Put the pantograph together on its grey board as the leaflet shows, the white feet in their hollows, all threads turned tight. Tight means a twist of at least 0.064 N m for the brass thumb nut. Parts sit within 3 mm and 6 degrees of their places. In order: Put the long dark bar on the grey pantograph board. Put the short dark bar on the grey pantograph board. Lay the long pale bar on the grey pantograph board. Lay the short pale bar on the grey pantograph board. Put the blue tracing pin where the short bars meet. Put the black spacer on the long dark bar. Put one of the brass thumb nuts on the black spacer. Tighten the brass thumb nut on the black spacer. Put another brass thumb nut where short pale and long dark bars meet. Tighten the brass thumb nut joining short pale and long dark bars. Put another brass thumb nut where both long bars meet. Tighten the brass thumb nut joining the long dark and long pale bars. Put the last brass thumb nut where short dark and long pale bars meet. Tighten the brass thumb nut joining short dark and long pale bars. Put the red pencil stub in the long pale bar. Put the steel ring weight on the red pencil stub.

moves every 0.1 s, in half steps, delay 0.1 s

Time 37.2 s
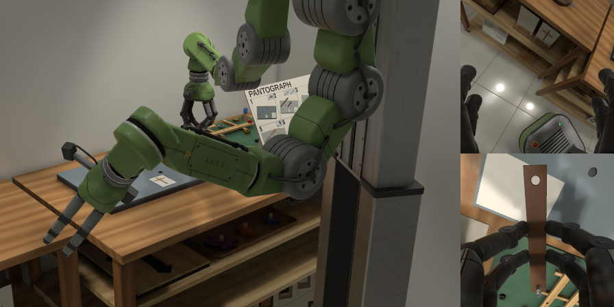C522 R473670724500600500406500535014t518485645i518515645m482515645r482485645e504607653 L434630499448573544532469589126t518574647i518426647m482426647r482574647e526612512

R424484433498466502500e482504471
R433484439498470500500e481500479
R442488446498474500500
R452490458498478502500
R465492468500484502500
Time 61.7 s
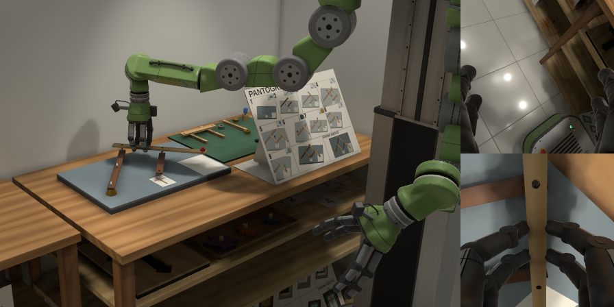C522 R430686721500600500515500599013t518486646i518515646m482515646r482486646e503617696 L552669527433573513484469594126t518574647i518426647m482426647r482574647e625650584

R504512500
R502512500
R502508500
R504506500
hold
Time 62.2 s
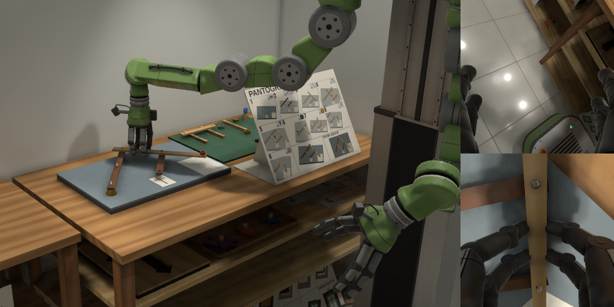C522 R430690721500600500515500599013t518486646i518515646m482515646r482486646e503618696 L552669527433573513484469594126t518574647i518426647m482426647r482574647e625650584

hold
Rt500517492i500475488m500476489r500524488
Rt500506498i500491497m500491497r500509497
Rt500499500i500501500m500501500r500499500
Rt500499500i500501500m500501500r500499500
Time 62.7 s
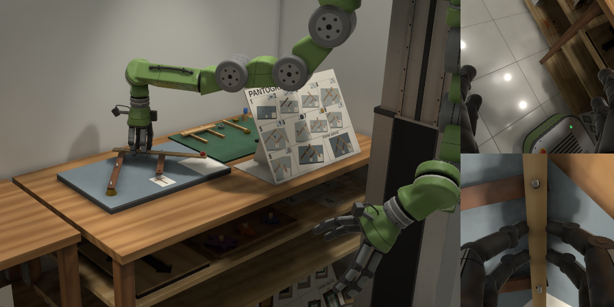C522 R430690721500600500515500599015t518485646i518516647m482516646r482485646e503618696 L552669527433573513484469594126t518574647i518426647m482426647r482574647e625650584

Rt500498500i500501500m500501500r500499500
Rt500498500i500502500m500502500r500498500
Rt500494500i500505500m500505500r500494500
Rt500493500i500508500m500508500r500491500
R502498500i500506500m500506500r500493500
Rt500497500
Rr500499500
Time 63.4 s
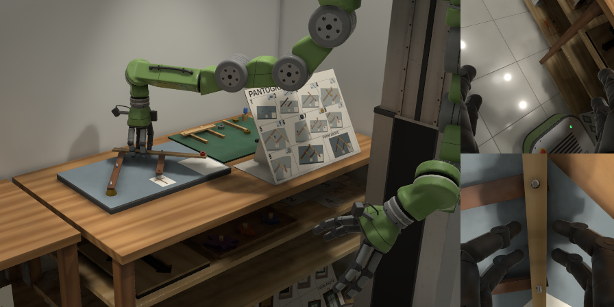C522 R430690721500600500515500599033t518476646i518525647m482525647r482475647e503618696 L552669527433573513484469594126t518574647i518426647m482426647r482574647e625650584

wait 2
R502488500
R502474500
R504454502
R504438506500498500500
R501432520500496500500
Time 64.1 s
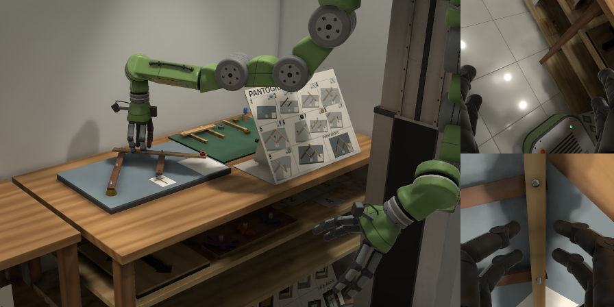C522 R430685721499600500515500599033t518475646i518525647m482525647r482475647e504617696 L551669527433573513484469594126t518574647i518426647m482426647r482574647e625650584

R501434538498492500500
R499444564498486500500
R500456584500482498500
R501462594500480500500e478460554 Le500498500
R505468596500478500500e484464555 Le500496500
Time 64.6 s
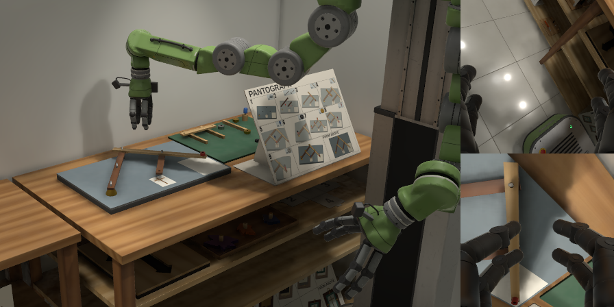C522 R430669734500600500504500600033t518475646i518525647m482525646r482475647e501606703 L552669527433573513484469594126t518574647i518426647m482426647r482574647e625650584

R521478591502476500500e499474548
R540488583502474502500e517492541
R560502576502470502500e535520536
R573510571502468500500e542536531
R579516569500468500500e544538527
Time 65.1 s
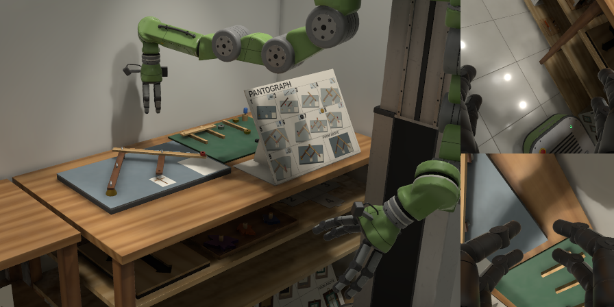C522 R437665758499600500480500598033t518475646i518525647m482525647r482475647e503602716 L551669527433573513484469594126t518574647i518426647m482426647r482574647e625650584

R579516569500468500500e542534529 Le500498500
R579516569500468500500e540528529
R577516569500468500500e538524531 Le500498500
R575514565500468498500
R570514559502470498500
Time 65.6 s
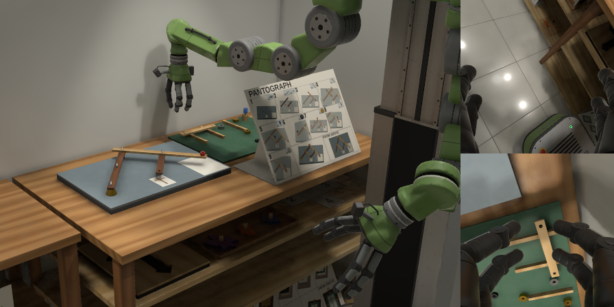C522 R458670777499600500451500587033t518475646i518525647m482525647r482475647e515611724 L552669527433573513484469594126t518574647i518426647m482426647r482574647e625650584

R558520550502476500500
R545530539500482500500
R528534524500488500500
R517536511
R506528504502498500500
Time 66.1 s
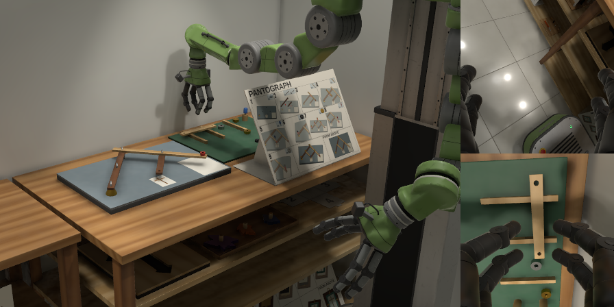C522 R472677790500600499434500575033t518475646i518525647m482525647r482475647e521615730 L552669527433573513484469594126t518574647i518426647m482426647r482574647e625650584

R502518500
hold
hold
hold
R504506500
